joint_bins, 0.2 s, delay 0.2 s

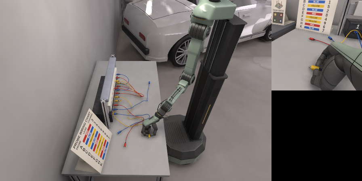R joints -45 -5 92 -21 -44 75, 468 355 818, 9 52 -85, 99 -17 0, 0, tips 23 41 128, 25 68 131, 7 52 88, -14 49 79. Torso joints 750. Base. Camera 651 1068 1977, -9 -72 -68, -99 13 -1

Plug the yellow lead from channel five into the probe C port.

129 127 137 131 120 123 1 127 122 131 126 133 132 128 128 125 128 128 126 128 128 128 128
